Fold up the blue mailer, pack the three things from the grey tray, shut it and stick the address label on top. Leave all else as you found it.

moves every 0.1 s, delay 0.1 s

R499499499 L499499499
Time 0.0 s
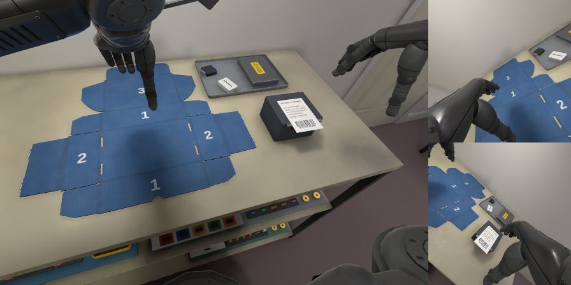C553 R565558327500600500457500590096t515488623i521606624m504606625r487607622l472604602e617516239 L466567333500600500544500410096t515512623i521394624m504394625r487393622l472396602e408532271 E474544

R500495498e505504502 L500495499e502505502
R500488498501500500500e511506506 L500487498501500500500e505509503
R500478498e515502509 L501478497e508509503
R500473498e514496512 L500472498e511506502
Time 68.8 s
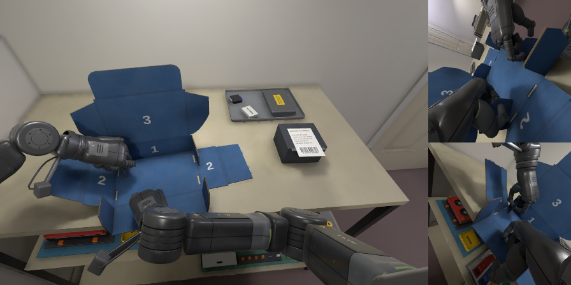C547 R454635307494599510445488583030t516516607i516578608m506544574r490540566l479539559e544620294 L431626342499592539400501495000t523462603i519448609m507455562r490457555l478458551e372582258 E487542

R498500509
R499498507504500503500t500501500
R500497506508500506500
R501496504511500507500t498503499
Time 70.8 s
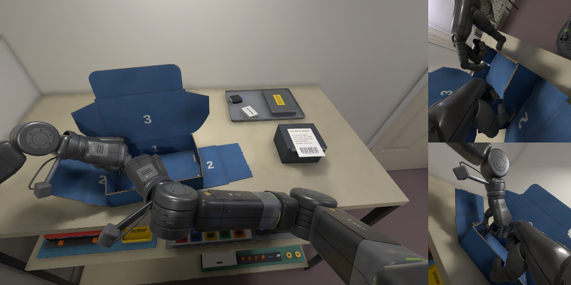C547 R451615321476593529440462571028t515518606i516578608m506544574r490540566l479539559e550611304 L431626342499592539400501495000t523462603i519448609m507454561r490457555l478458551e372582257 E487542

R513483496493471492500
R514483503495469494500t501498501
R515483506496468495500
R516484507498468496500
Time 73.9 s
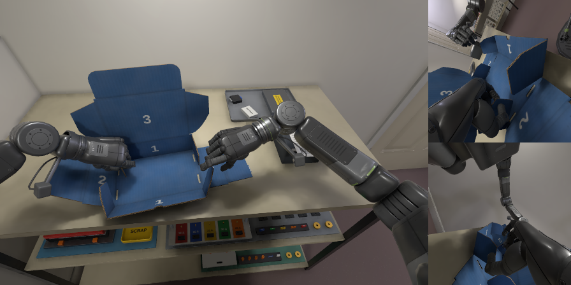C547 R496612333439579501435450443033t549535612i518612614m505554609r490539587l480538570e592599296 L431626342499592539400501495000t523462603i519448609m507454561r490457555l478458551e372582257 E487542

Rt520552475i512534480m501602490r488603513l471579519
Rt504531482i508513488r491581484l474571494
Rt498513492i504505493m501519482r496540475l489538481
Rt497505498m500504494r499512487l498514486
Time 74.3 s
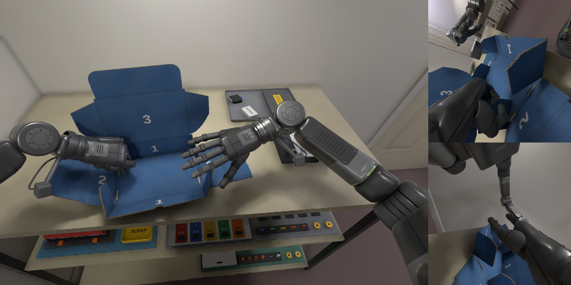C547 R496612333439579501435450443050t571585588i533645595m506656600r477644599l450618589e592599296 L431626342499592539400501495000t523462603i519448609m507454561r490457555l478458551e372582257 E487542

Rt498503499
R499516502
R500540503e496512493
R499550505e492515494
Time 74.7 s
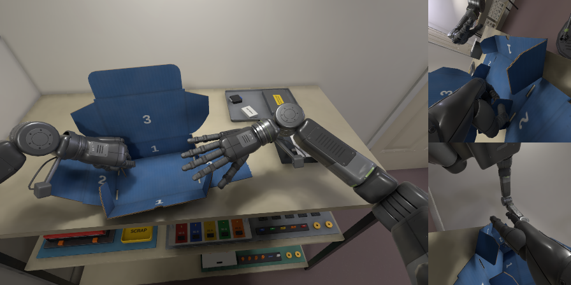C547 R496620333439579501435450443047t569588587i534646593m506654602r477645597l450624582e591601295 L431626342499592539400501495000t523462603i519448609m507454561r490457555l478458551e372582257 E487542

R498540510e489512499
R496525513497500499500
R495513515492500497500
R495507516489500496500m500504495
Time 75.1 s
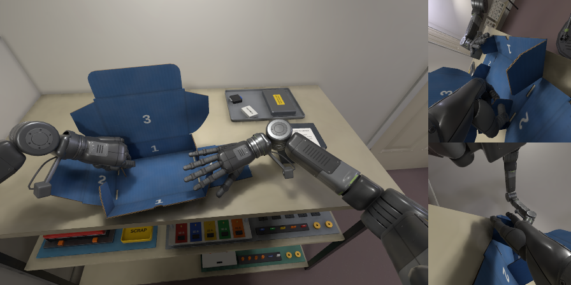C547 R495631337439579497434448445048t569588587i534646593m505655601r477645598l450624582e586605296 L431626342499592539400501495000t523462603i519448609m507454561r490457555l478458551e372582257 E487542

R494507515487500495500m500504494
R494507515488500496500
R494508516489501496500m500501497
R495509518492501497500i500498503m500501498 L499512499
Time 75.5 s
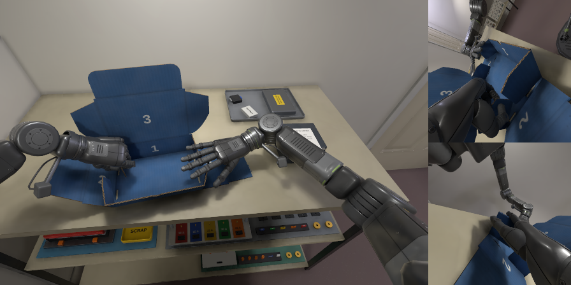C547 R493632342442580485433443453049t569588587i535647591m505656599r477645598l450624582e580604301 L431626342499592539400501495000t523462603i519448609m507454561r490457555l478458551e372582257 E487542

R500500502500500500500i499498503m500501498 L500501502500500500500
hold
Ri499498503
hold
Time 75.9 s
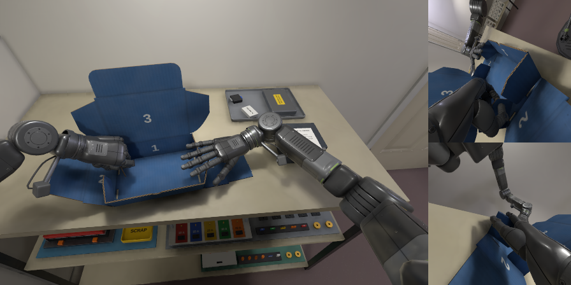C547 R493632342442580485433443453047t569588587i534646593m505654601r477645598l450624582e579604301 L431626342499592539400501494000t523461604i519448609m507455562r490457555l478458551e372581257 E487542

hold
hold
Re504493503
Re507486506
Ri500498503e509482508
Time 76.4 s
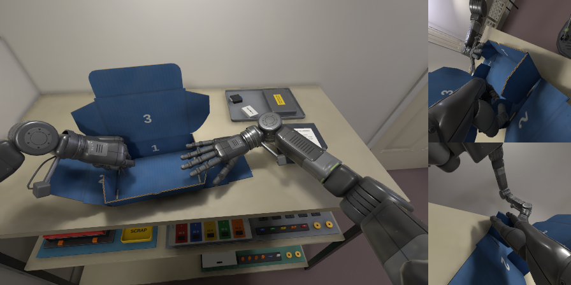C547 R493632341442580485433443453047t569588587i534646593m505654602r477645598l450624582e579603301 L431626342499592539400501494000t523461604i519448609m507455562r490457555l478458551e372581256 E487542

Re508482508
Re507482508
Re506483508
hold
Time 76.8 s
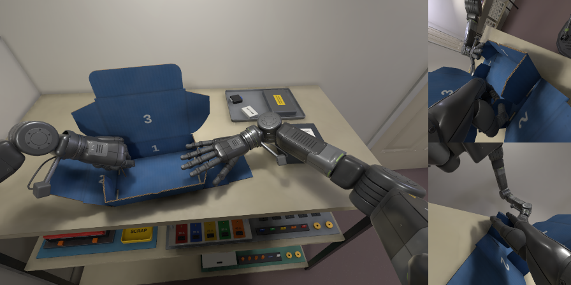C547 R493632342442580485433443453048t569588587i534646593m505654602r477645598l450624582e583594306 L431626342499592539400501494000t523461604i519448609m507455562r490457555l478458551e372582256 E487542

hold
hold
R501504498500500498500 L500507500
R500505498500500496500 L500511500
R498506500500500495500 L500515499
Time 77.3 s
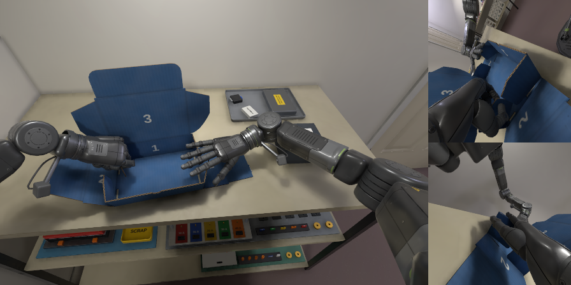C547 R493632342443581485432443453048t569588587i534647593m505654602r477645598l450624582e583593306 L431626342499592540400501494000t523461604i519448609m507455562r490457555l478458551e372582256 E487542

R495507503499501494500i501497503 L500518499
R493508505498501494500i501497504
R492508505498501495500 L500518499
R494507503499500496500
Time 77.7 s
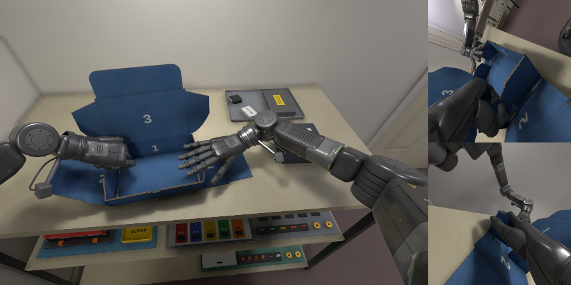C547 R491633343448584483428446455048t569588587i534648591m505654602r477645598l450624582e580592309 L431626343499591541400502494000t523462604i519448609m507455562r490457555l478458551e372582257 E487542

Ri501495507
L499518499
Ri502494508
R499506500501500499500
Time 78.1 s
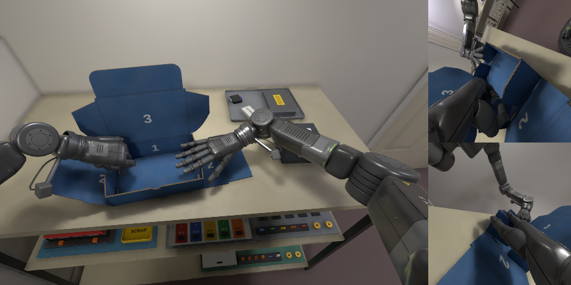C547 R491633344449584482427447456048t569588587i534648591m505654602r477645598l450624582e579592310 L431626343499591541400502494000t523462604i519448609m507455562r490457555l478458551e372582257 E487542

R498507501500500499500i502494508
R497509503498500498500
R496510506i502494507 L499514499
R495510508502500499500e492498504 L499506499
R497511507502500498500 L500502499
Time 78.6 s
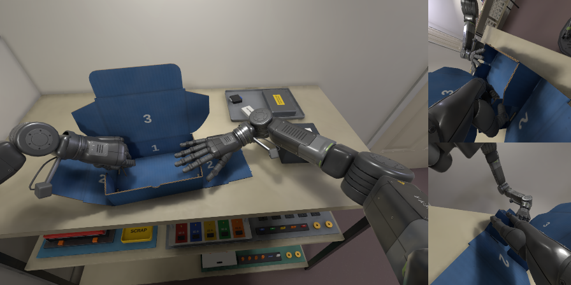C547 R489634345450584479427446458047t569588587i534645594m505654602r477645598l450624582e575592311 L431626342499592540400501494000t523462604i519448609m507455562r490457555l478458551e372582257 E487542

R500512502499500496500 L501501500
R502513497497499495500
R501515497499500495500i501497504l500499501
R499518497500500494500 L501502500
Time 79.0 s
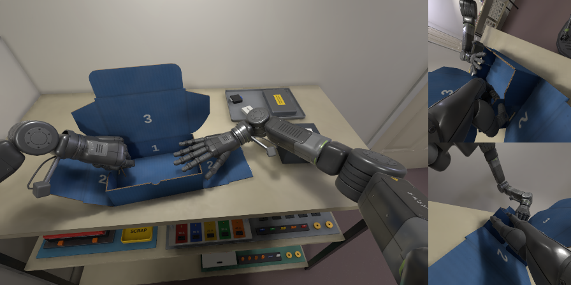C547 R489635346451584478426446459047t569588587i535645594m505654602r477645598l451626579e574591311 L431626342499592539400501494000t523461604i519448609m507455562r490457555l478458551e372582257 E487542

R499521497501500493500i501496505l500497503
R499522497502500493500l499498503
Ri500492510
R499522496i500491512l499498503
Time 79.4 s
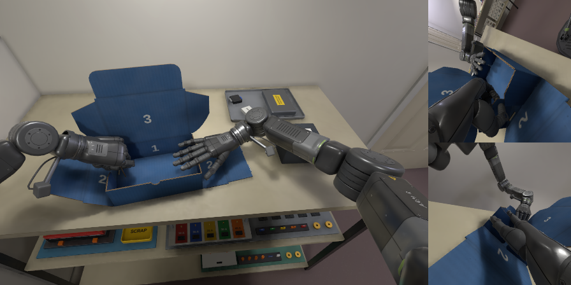C547 R489636347453585479425448459049t569588587i535650588m505654602r477645598l451625580e573591312 L430626342498592540400501494000t523461605i519448609m507455562r490457555l478458551e372582257 E487542

Ri500490512l499496505
Ri500490512
Ri500490512l499496505 Lt499484490i505519485
Ri500488513 Lt499494497i501507496
Ri499488513l500497504 Lt500501500i500499500
Ri499488513 Lt500501500
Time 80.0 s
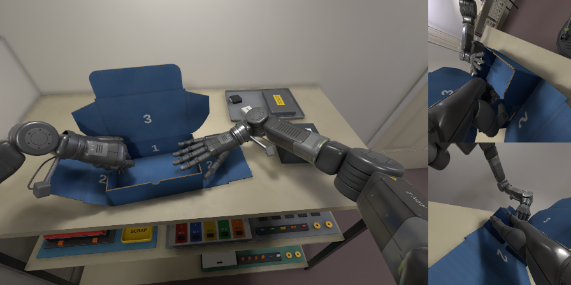C547 R488635347452585479425447459048t569588587i534648591m505654602r477645598l450624581e573591312 L430626342499592540400501494000t523462605i519448610m507455562r490457555l478458551e372582257 E487542

Ri500489512l500497504 Lt500502500i500498500
Ri501490511 Lt500502500i500497500
Ri501490510l500497503 Lt499506500i499493499m500500502r500501501l500501501
Ri501491509 L499500502t496511501i498487499m500500503r500501502
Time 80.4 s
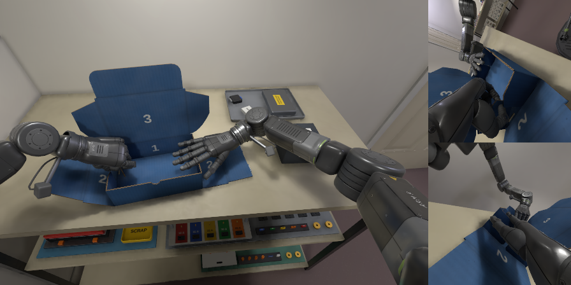C547 R488635347452585479425447459048t569588587i534647592m505654602r477645597l451624582e573591312 L431627342499592539400501495000t523464605i519445610m507455562r490457556l478458551e372582257 E487542

Ri501492508l500497502 Lt496511503i499488499m500501509r500502506l501502505
Ri501493507l499499500 Lt496506501i499493499m500501507r500501504l501501504
Ri501493506 Lt498500500m499500512r500501507
Ri501494506l499500499 Lt498499500m499500511r500501505l500501504
